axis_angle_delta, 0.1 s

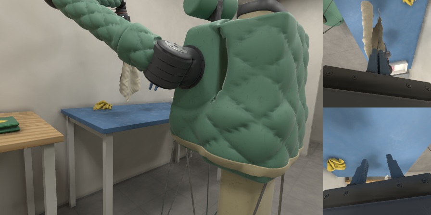R 739 -277 982, -1 44 -90, -98 -19 -9, 44. L 736 -24 1332, 0 -27 -96, 89 -43 12, 2. Base. Camera -346 670 1040, 71 -69 -14, -69 -72 4

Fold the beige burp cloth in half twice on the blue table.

right position: 0.0 0.7 0.9; rotation: 0.91 0.14 -0.39 5.1; gripper: 4.7
left position: 0.0 0.0 0.1; rotation: 0.05 -0.28 -0.96 8.9; gripper: 0.2
base: 0.0 0.0 0.0
